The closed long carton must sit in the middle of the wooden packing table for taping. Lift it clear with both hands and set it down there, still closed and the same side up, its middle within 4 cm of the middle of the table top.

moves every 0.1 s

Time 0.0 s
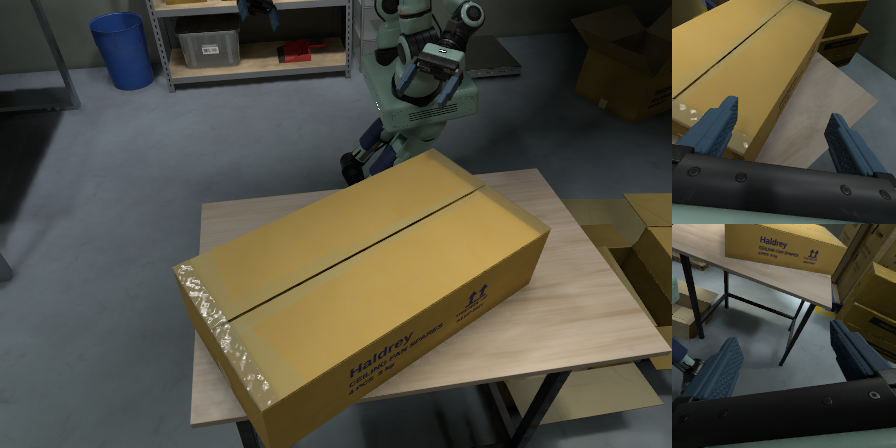C544 R447655632524535409419456462094e498598697 L550646500448547429419500559094e548576595

hold
R502501490500502499500 L503500495502499502500
R504501476499504497500 L508500486504496505500
R507502457499507495500 L515500475507493508500
R509503442498509493500 L520500466509491511500
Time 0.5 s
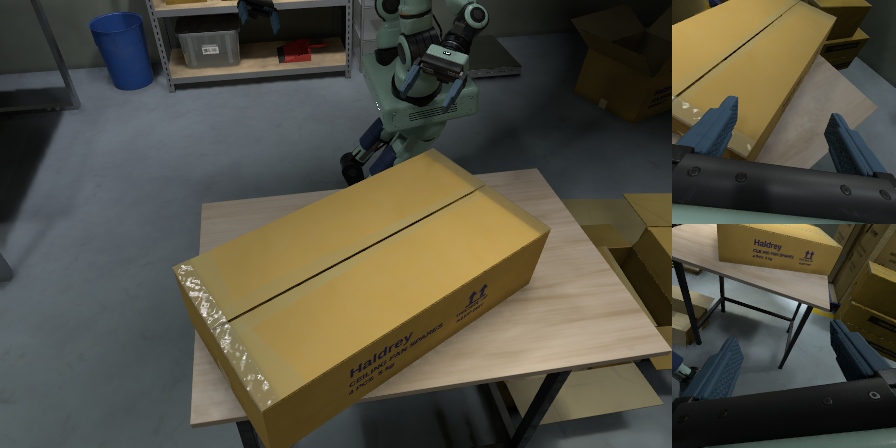C544 R448656625521533408416459466094e498598696 L553646496448547429417493555094e550576591

R511504433498511492500 L524499461511490513500
R513505428498512491500 L526499458512489514500
R514506427498512491500 L527500457512488514500
R515506426498512491500 L527501456512488514500
R516507426498513491500 L527501456512488515500
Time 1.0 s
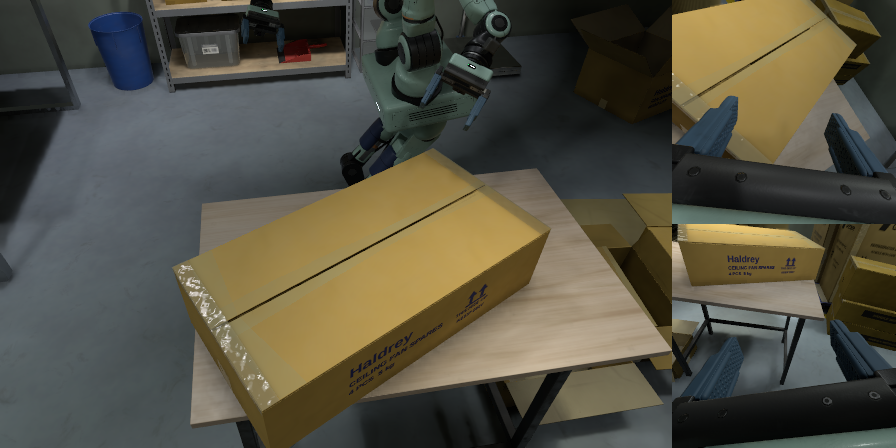C544 R453658597510528405407468480094e496597689 L563646480450550429413470540094e555576575

R516507426498513491500 L527501456512488515500
R517507426498513491500 L527502456513488515500
R518507427498512491500 L527502456513488515500
R518508427498512490500 L527503455513488515500
R519508428498513490500 L527503455512487515500
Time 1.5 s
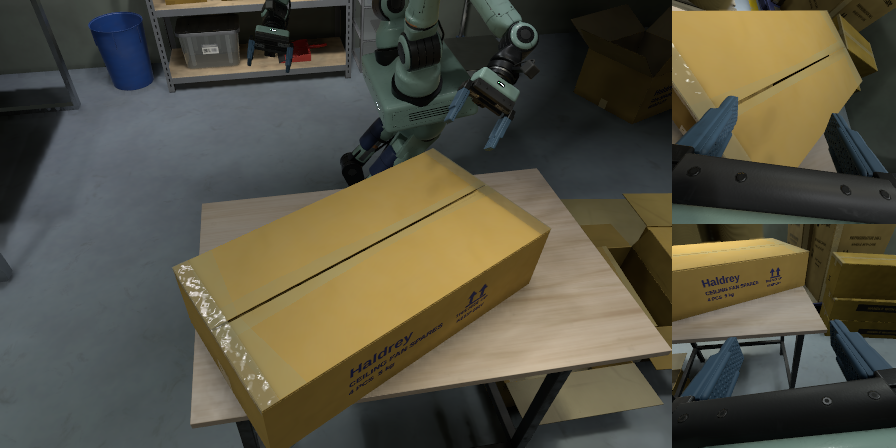C544 R459660569498524403402479497094e491600679 L572647463451553431417447519094e560581558

R520509428498513490500 L527504456512487515500
R522510429498513491500 L528504456512487514500
R523511429498512491500 L527505456512488514500
R523511429498512491500 L527506456512488515500
R523511429498513492500 L527507456512488515500e522530462
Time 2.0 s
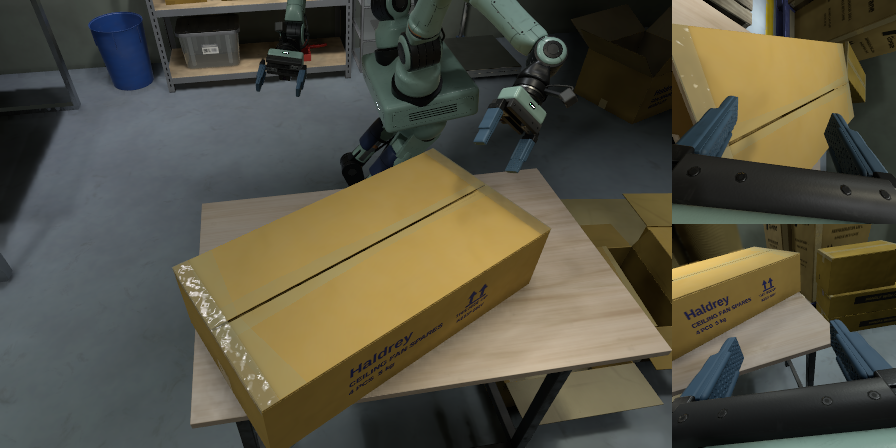C544 R467664541486523404401492513094e488605659 L583648445452555432427431496094e566590542

R524511430498513492500 L527508457512488515500e524532464
R523511436498512493500 L525508460511489513500
R521511444499511493500e539504435 L521508466510490512500
R518511453499509494500e557498434 L517508471508492510500
R516509461499508495500e574494434 L514507477507493508500
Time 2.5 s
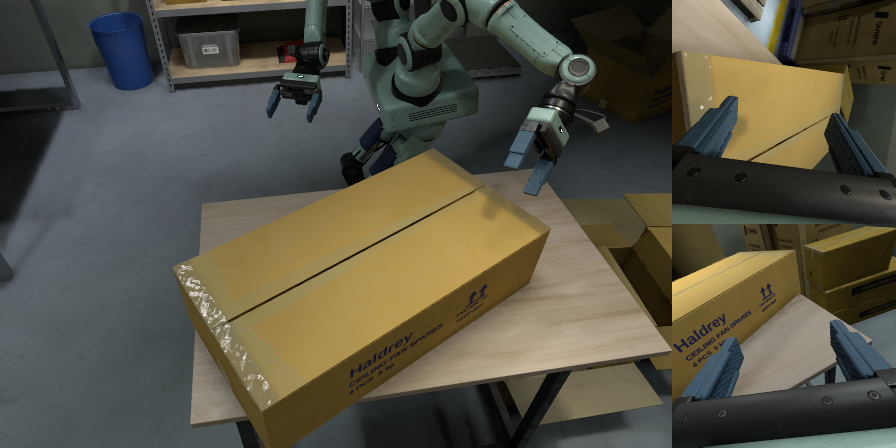C544 R475669518475524406404503527094e500608633 L591651431452557434441423476094e574601529

R514504467498506497500e582497438 L512507480505494507500
R509498477e565499456 L509505487
L505502493
R501496495499502500500 L502500498501499501500
L500499500
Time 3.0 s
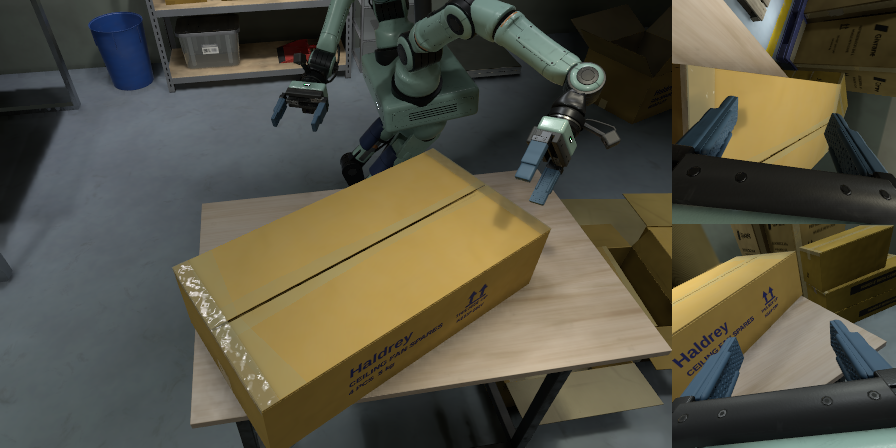C544 R478669511471523407405505531094e521607616 L593653427452557434446421471094e577607525

hold
hold
hold
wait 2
L494513495
L489525492
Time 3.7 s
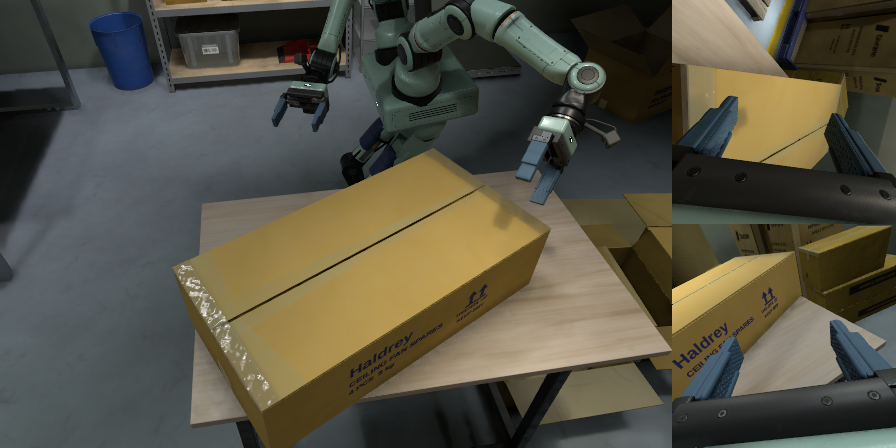C544 R478669511470522407405505532094e522607616 L593653427452558434446421470094e578607525

L486535490
L489538493
L494538498
L498535503
L500527509
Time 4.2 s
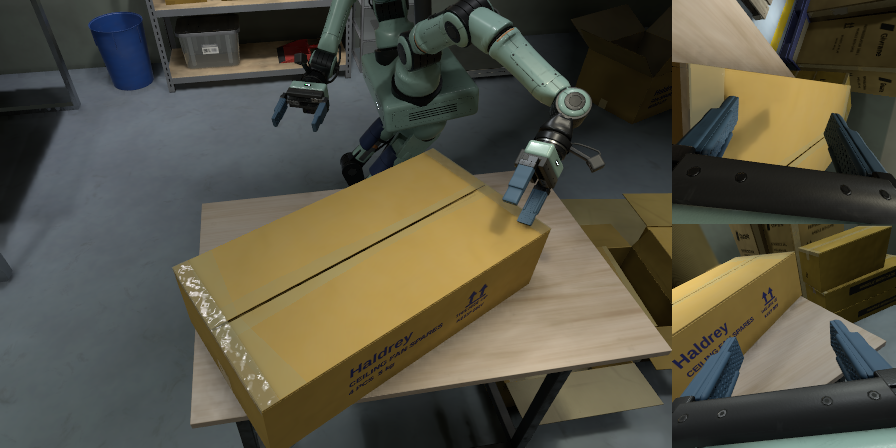C544 R478669511470522407405505532094e522607616 L590665425452557433446421471093e577610522

L499526515
R500501498 L498524523503501501500
L496524531
L493524541506502501500
L492523548508503501500
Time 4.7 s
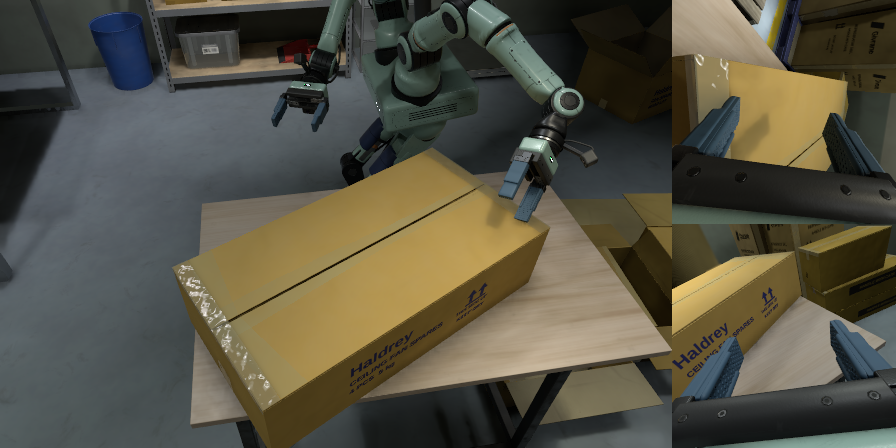C544 R478669511470522407405505532094e522607616 L589665429452553430445420478090e575606525

L490523556
L489522559510503502500
L489522558509503502500
L488521558509504502500
L487520559509504502500
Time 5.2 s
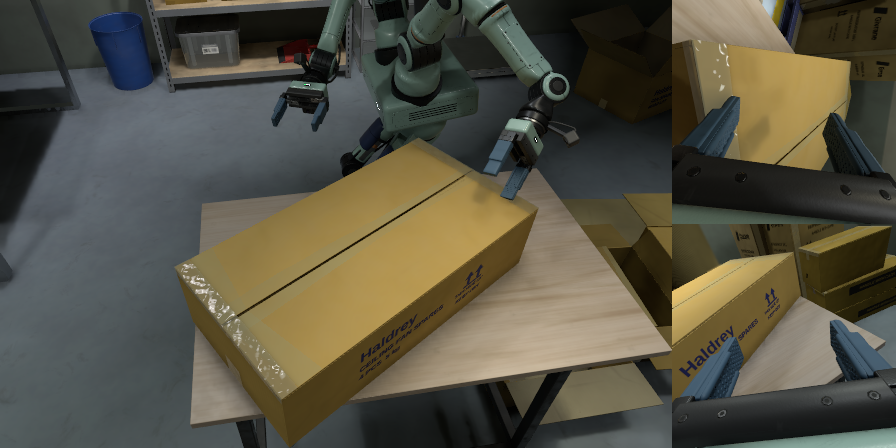C544 R478669511470522407405505532094e522607616 L586665447450553432444420479090e571596534

L487520559509504502500
L487519559
L487519559508503502500
L487518559508504502500
L486518560509504502500
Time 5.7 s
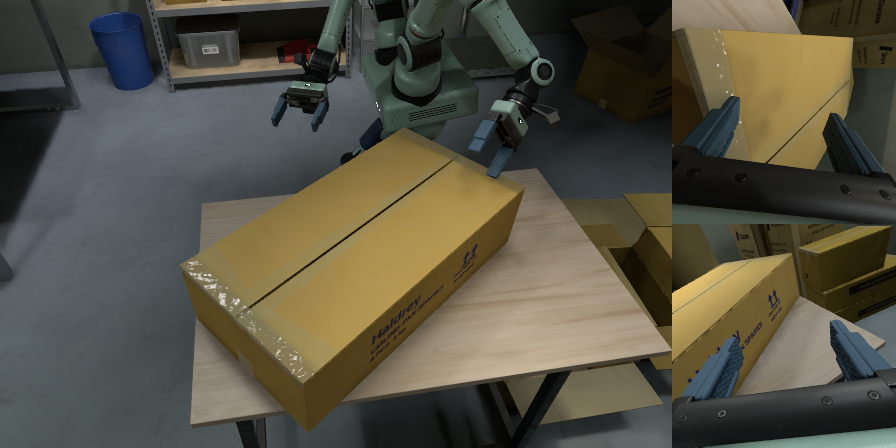C544 R478669511470522407405505532094e522607616 L582665466447553434443420482091e567589543

L487517560509504502500
L487517560509503502500
L487516560509503502500
L487516559508503502500
L487516557508504501500
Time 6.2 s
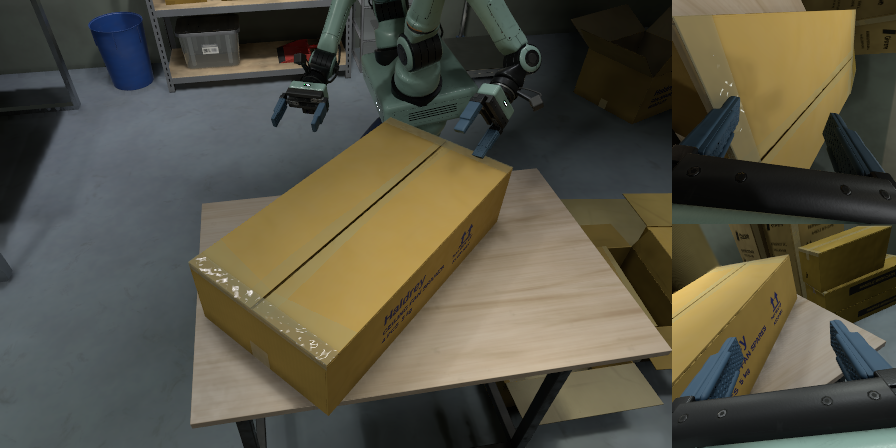C544 R478669511470522407405505532094e522607616 L578665485444554437442420484091e564583551

L488515553
L489515548509503501500
L490514542509502502500
L493509528
L495502513507502502500
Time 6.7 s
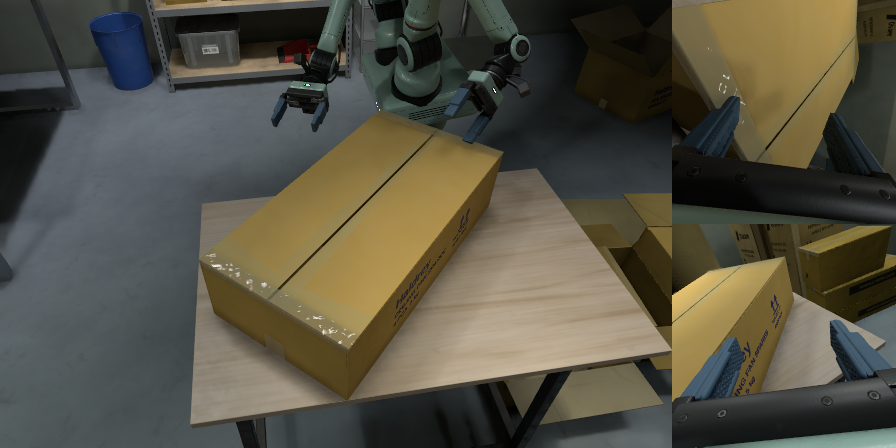C544 R478669511470522407405505532094e522607616 L575665500442554439441421485091e561580558

L497491494504503499500
L499479477498506496500
L500473460491509493500
L500473448485511490500
L501478445483512489500
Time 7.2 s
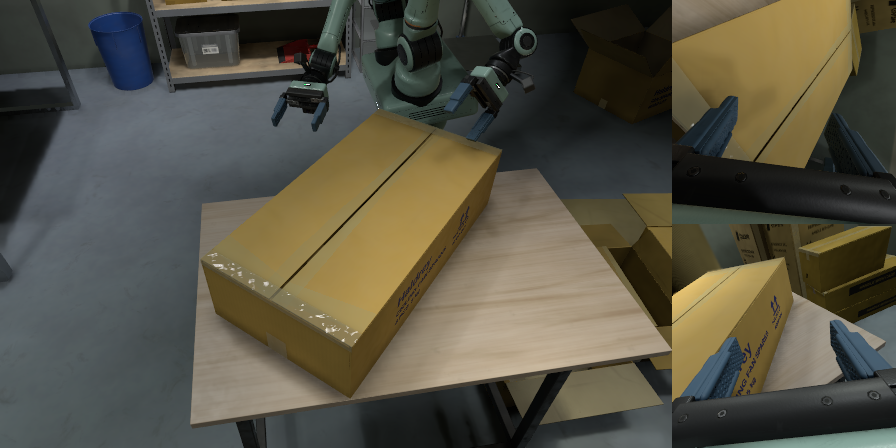C544 R478669511470522407405505532094e522607616 L574659491440555442436424493094e561580559

L501483445482512488500
L501488445481512488500
L501492444481512488500
R499501498500499500500 L501496444481512488500
R497501497 L501498445481513488500
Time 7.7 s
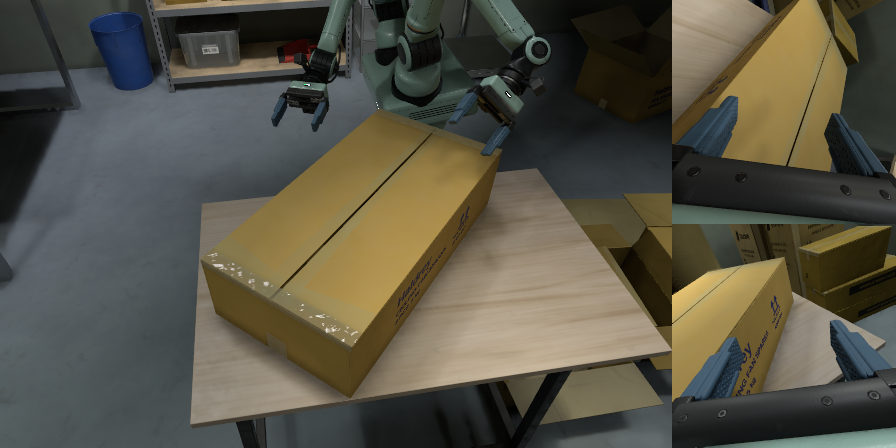C544 R478669511470522407405505531094e522607616 L575654470439550439426436522094e564585549

R495501495501498499500 L501502446481513488500e515522467
R493502494501497498500 L501504446481512488500
R492502492501496498500 L501509446480512488500
R491502491501496498500 L501512446480512488500
R490502490501496498500 L501518446481512488500
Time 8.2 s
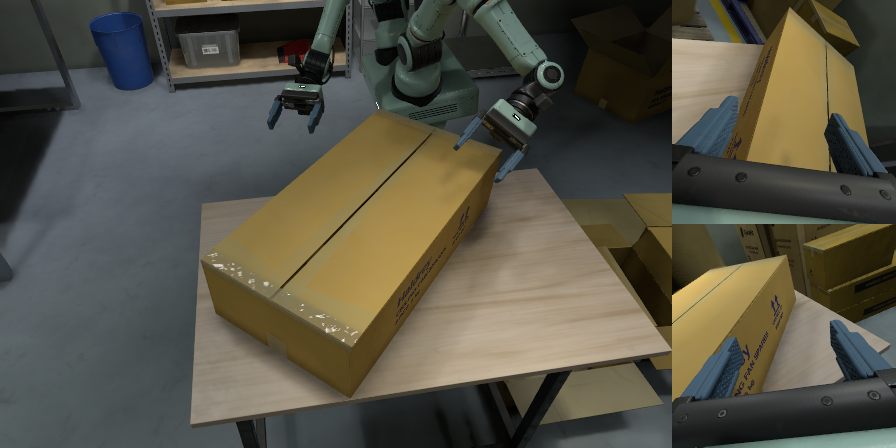C544 R475670509474524406404507528094e517609616 L574656449435544438424458549094e569594536

R490503490501496498500 L501523446481512488500
R490503491501496498500 L501528449482511489500
R491502492 L501531453483510490500
R492501493501497499500 L501531461486509491500
R493501494 L501528469489507493500
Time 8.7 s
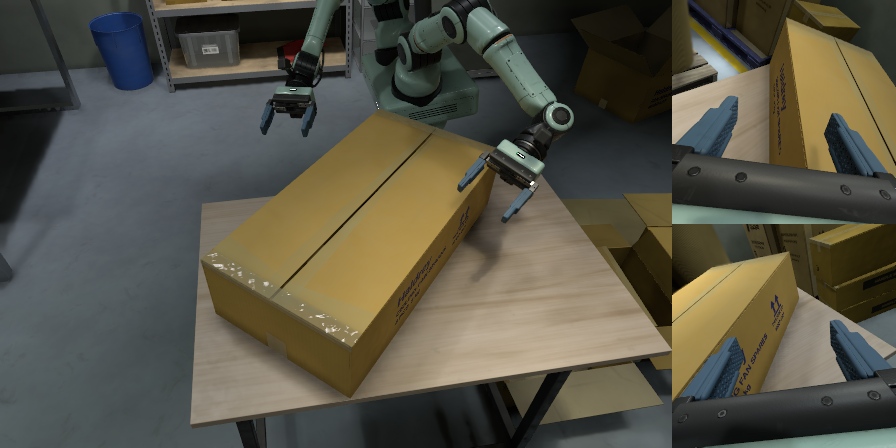C544 R471671505479526406403508524094e511614617 L574665430432539438429482568094e576611522

L501520480493504495500
R497501499 L500511490496502498500
hold
hold
hold
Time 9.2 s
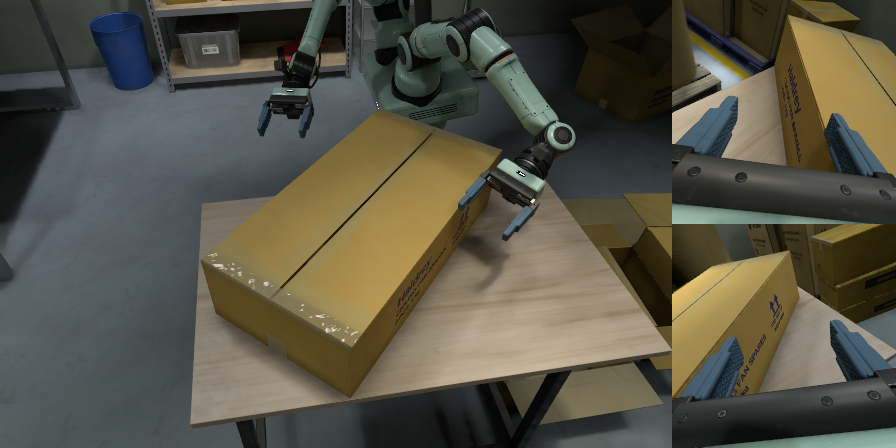C544 R470671504480526405403509523094e509615617 L574670425431537438431489571094e578617518

hold
R501509493499501500500 L497508491500501500500
R502518486499502500500 L493516482
R505529476499503500500 L487527472500503500500
R507533470499503501500 L482533466500503500500
R510534468499503501500 L479534465500503500500
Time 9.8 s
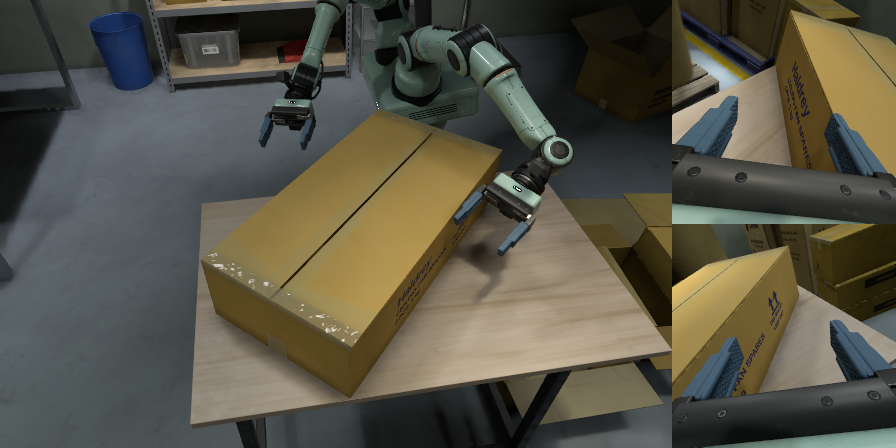C544 R471677499478525406403509525094e511622611 L571677418429537440433489573094e579626514

R512531469498503501500 L478532466500503500500
R514524472 L477527472
R515518475 L477521479
R516511480 L478513490499502500500
R518505483500501500500 L478506499499504500500
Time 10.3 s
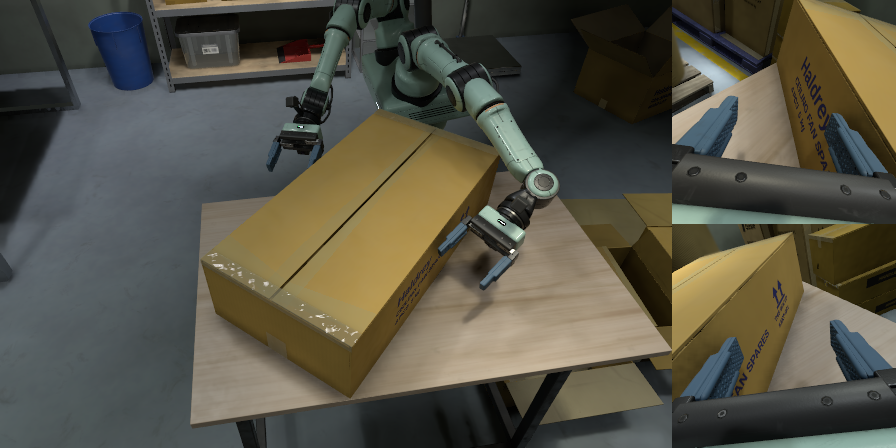C544 R476687488476523406404508527094e516636603 L562687408427538443435489575094e580644510

R519502486 L478502505499507500500
R519500487 L480501508500509500500
R518500488 L480501507
hold
L484502506
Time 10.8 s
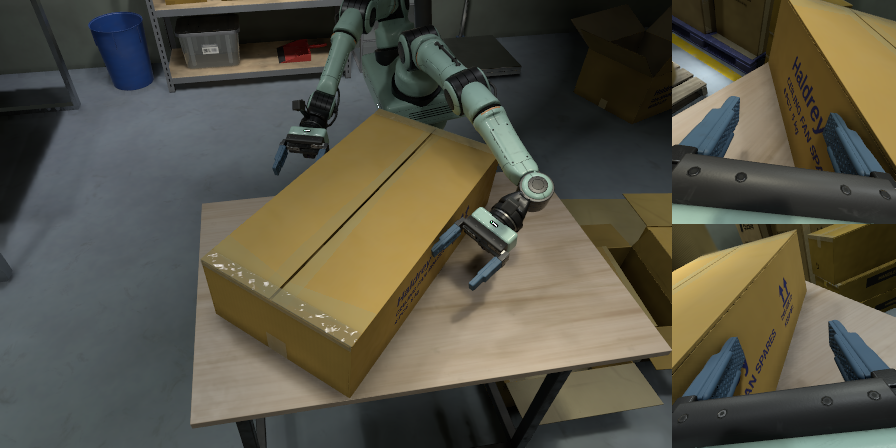C544 R479687486474523406405508529091e520637601 L559687409425538446439491578091e579646509

L485502506501505501500
hold
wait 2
R514497490 L485499506
R514494489 L485495506
R514488489 L485490506
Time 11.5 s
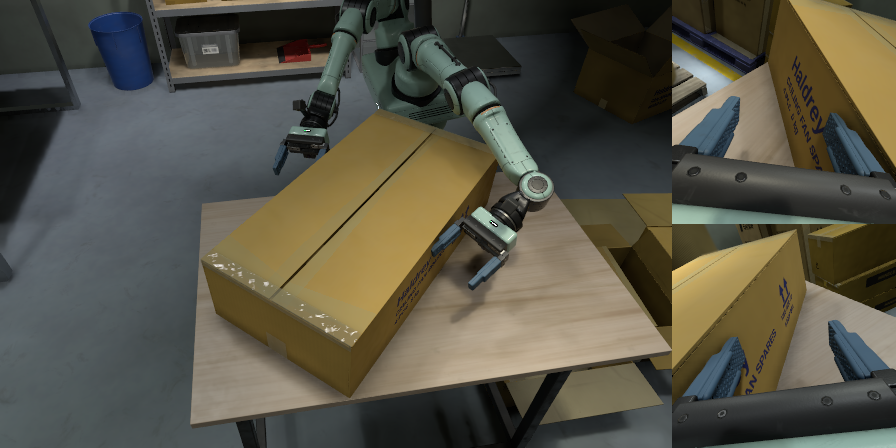C544 R479687486474524406405508529091e520637601 L559687409425538446439491579091e579646510

R514481489 L485483506
R514471489 L484473506
R515460489 L484462507
R515448489 L483449507
R516436489 L483439509
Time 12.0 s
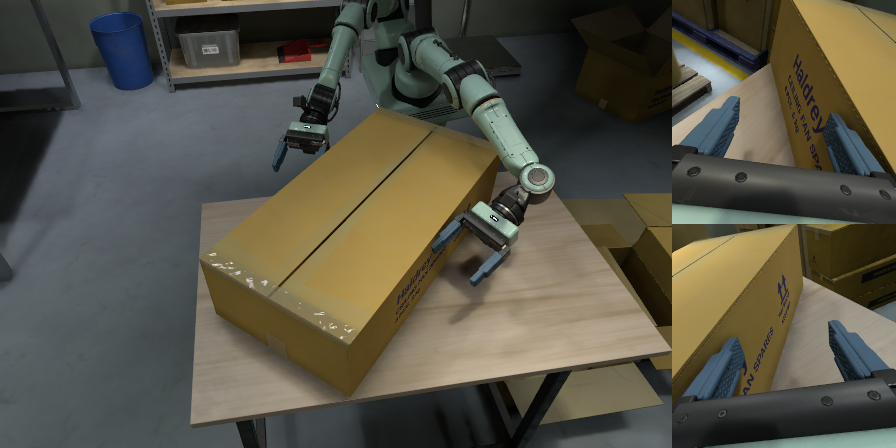C544 R479683485473530408404503529091e521633602 L559682408427542446438494578091e578641510

R516430490 L484438511
R516434490 L484442512
R517442489 L483450511
R517450489 L483458511
R517459489 L482466511
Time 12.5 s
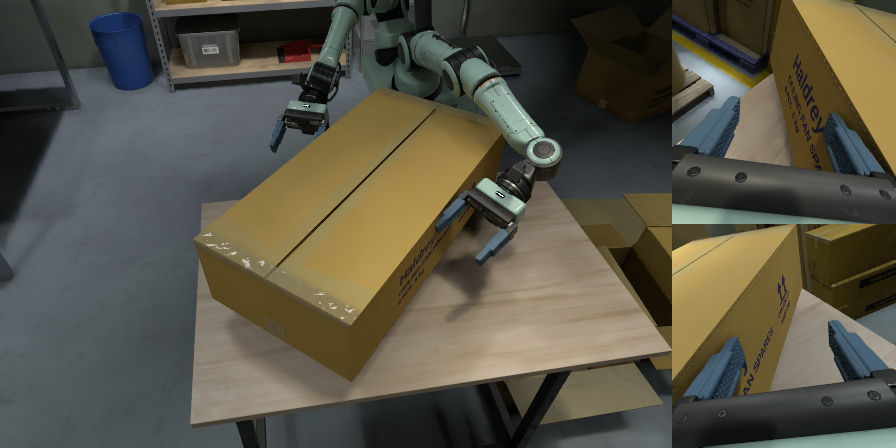C544 R479670485473531409405503530090e520626605 L559669408428543446438494578090e577634512

R517466490
hold
hold
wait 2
R523473486490496496500 L491480512500505508500
R529473482490495496500 L501480512500503508500
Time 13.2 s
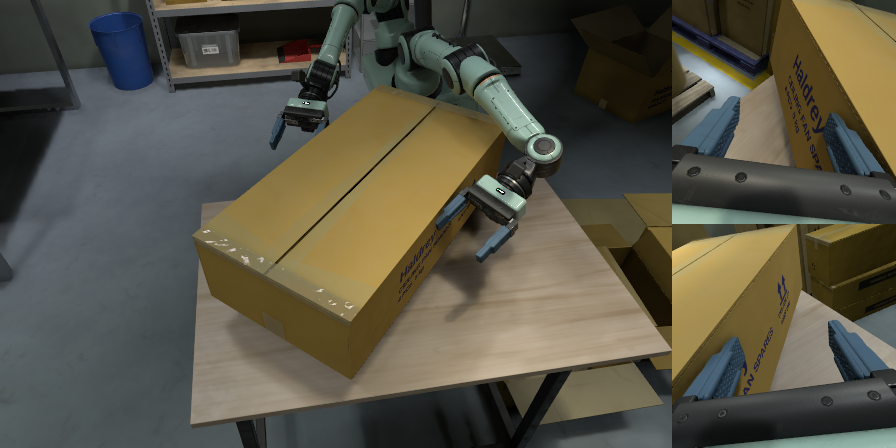C544 R479669485473530409405503530090e520625605 L559667408428542445438494578090e577633512

R539474475491492496500 L517481512500500508500
R547474471491490496500 L530481512501498508500
R554474467491489496500 L538481512501497508500
R555474467491489495500 L539481512500497509500
R548476471491490495500 L532484511500498509500
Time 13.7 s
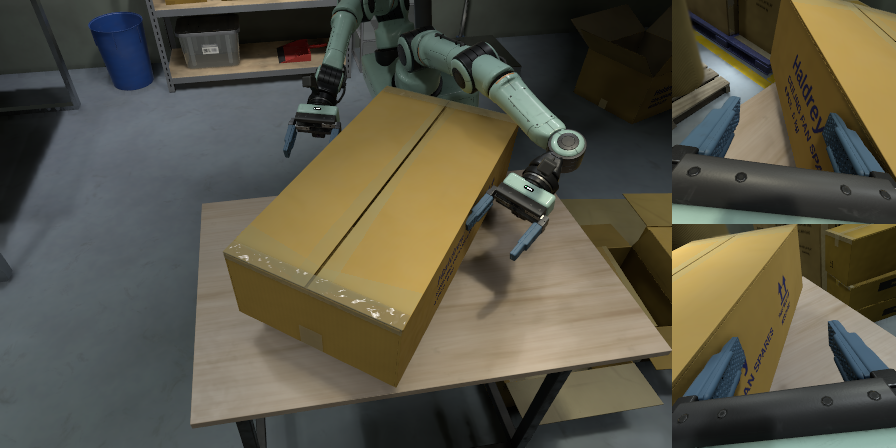C544 R489669477481531407402503520090e518632603 L576667409433543439431495572090e584633513

R540481476491492495500 L520488511500499508500
R530488483 L504494510
R522496488 L492501509
R518502492 L485507508
R518506493 L482510507
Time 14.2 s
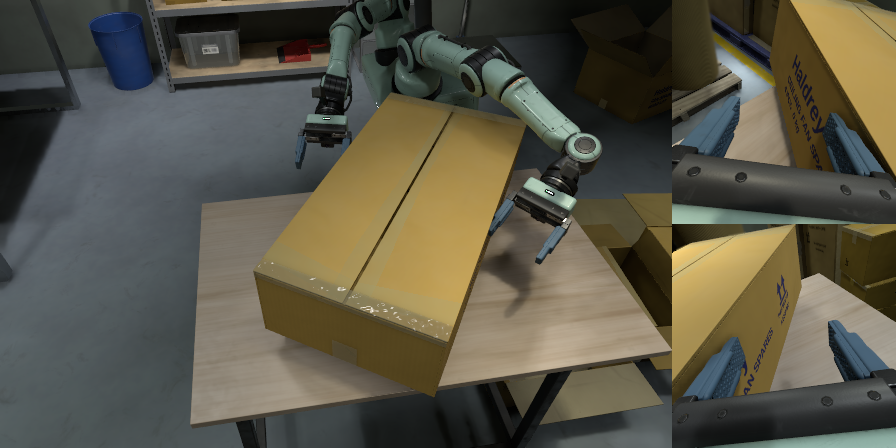C544 R495673472487530406401503515090e517643601 L586672409437542435427495568090e588636514

R517505494 L482510507
R517503494 L481507507
R516498494 L481503508
R516495494 L481499508
R516492494 L481496508
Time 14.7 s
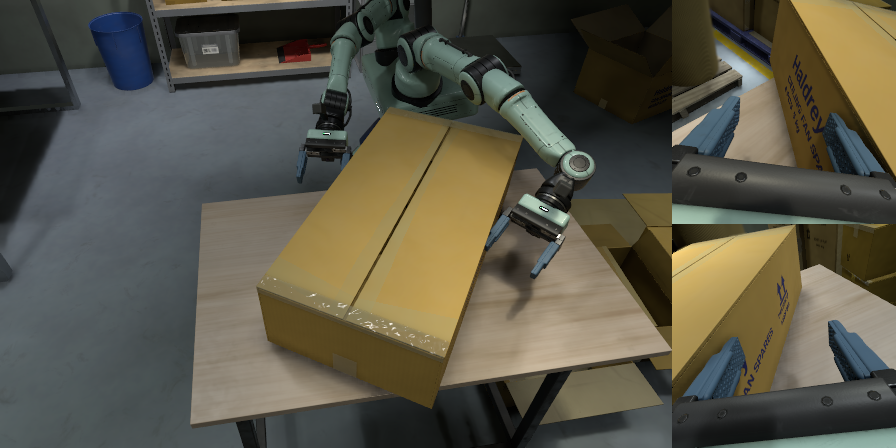C544 R495683472487530405401503515090e518649600 L586682409437542435427495568090e589640513

R516490494 L481494507
R516489494 L481494507
R516489495 L481494507
R516492495 L481494507
R516492495 L481494507
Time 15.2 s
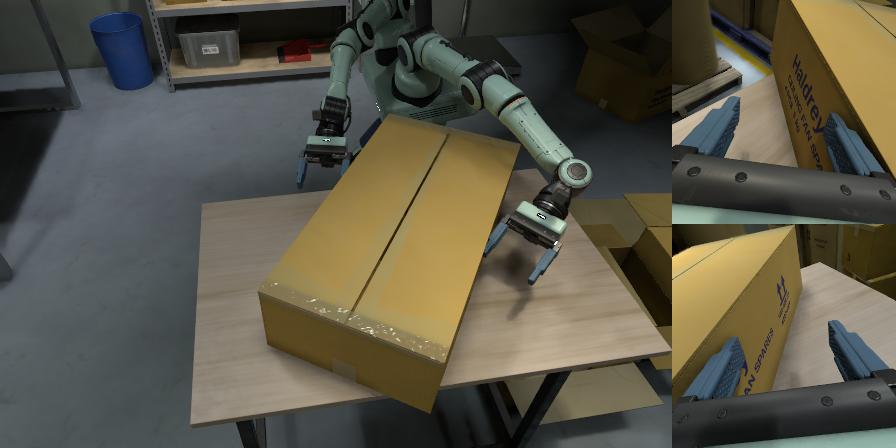C544 R495686472487528405401503515091e518652600 L586686409437542435427494568090e589643513

R516493495 L481494507
hold
hold
L481493507499506506500
hold
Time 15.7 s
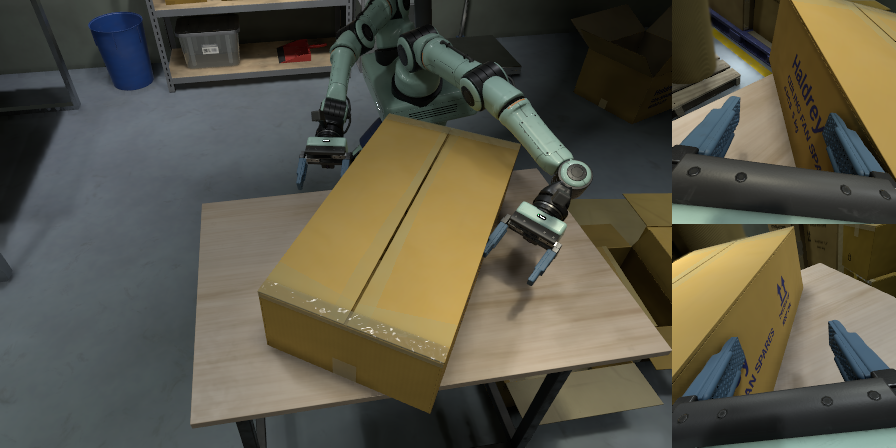C544 R495686472487527405401506515091e518654600 L586686409436541435426492567090e590644513

hold
hold
R514492498496499498500 L488493505499504505500
R508492501496502498500 L494493503499502505500
R501492505496504498500 L501493501499500505500
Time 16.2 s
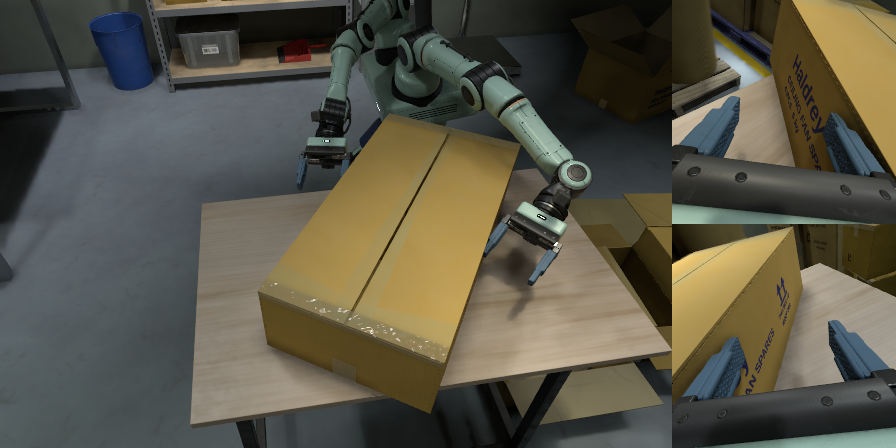C544 R495687472486527405401506516091e519652599 L586687409436540434426492567091e590644513

R496492508496506499500 L507492500499498504500
R491488514496505499500 L514489501499498504500
R488480523497504499500 L523481506499498503500
R487471534 L532474513
R489465540 L535466520
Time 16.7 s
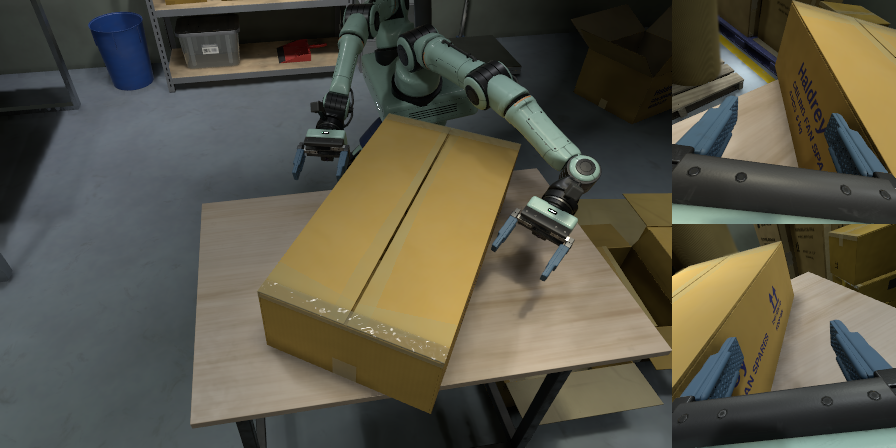C544 R492682478480523405403508522094e522639600 L592682410437538432424490565094e593644514

R496456543 L533456525
R502450544 L530450532
R508449546e511431534 L528449537e499451515
R512451548e520435535 L527451541
R515455549e526440536 L526456543
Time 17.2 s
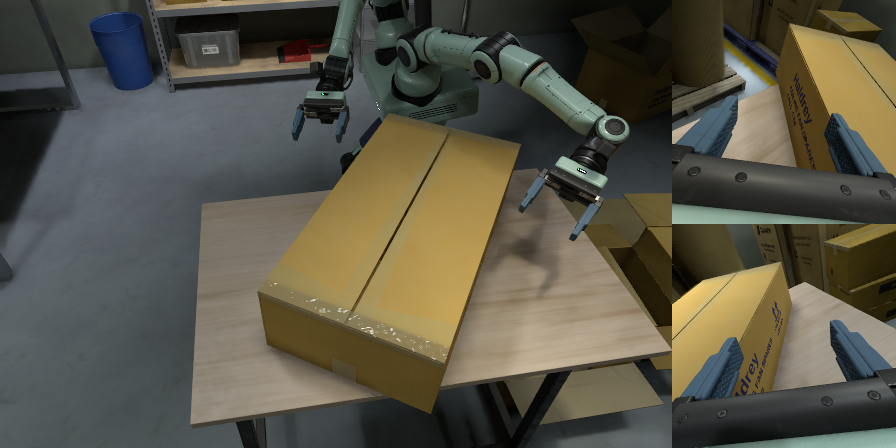C544 R493665495480523405403508522094e524612611 L604665422437537432424489564094e595628519

R515461548e525447536 L525461543
R515467545e524456533 L522467541
R513474538e521466529 L518474535
R510481529e517475523 L513482527
R507489517 L509490517
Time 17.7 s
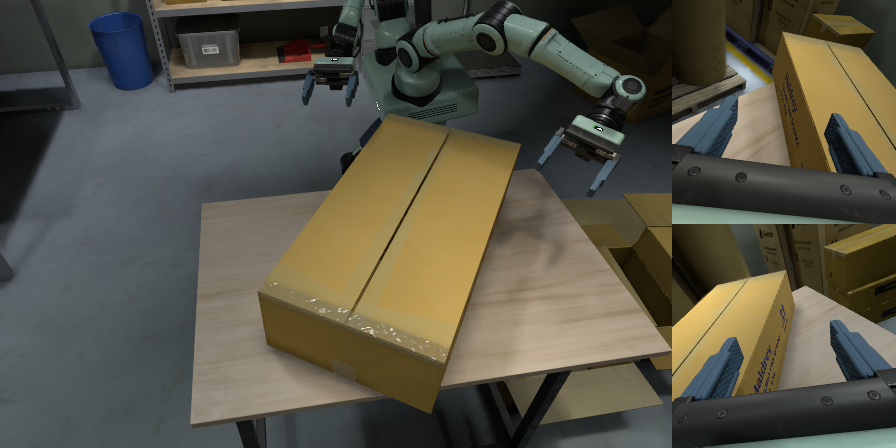C544 R498652511480523405403508522094e533595623 L613652436437537432424490564094e595616525

R504494508
hold
hold
R500500500
hold
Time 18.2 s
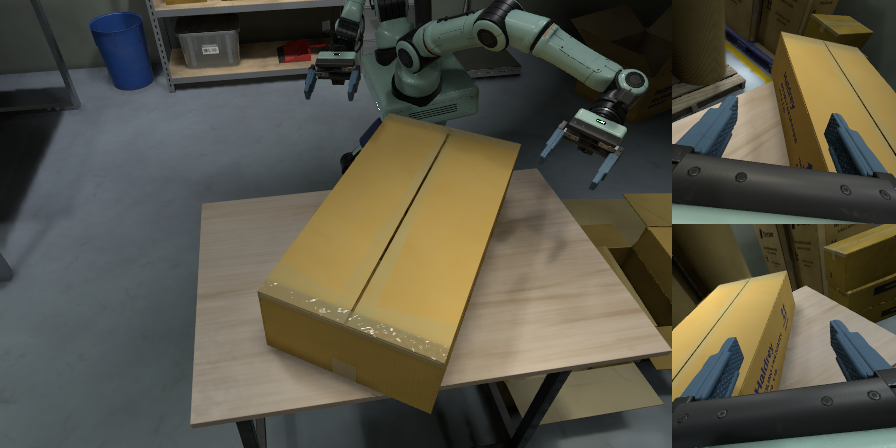C544 R499651513480523405403508522094e534593625 L614651438437537432424489564094e595614526

hold
hold
hold
hold
hold
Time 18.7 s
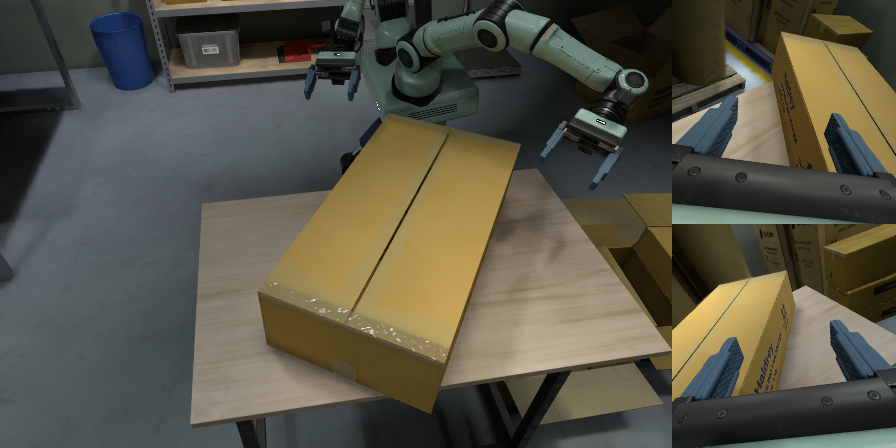C544 R499651513480523405403508522094e534593625 L614651438437537432424489564094e595615526

done
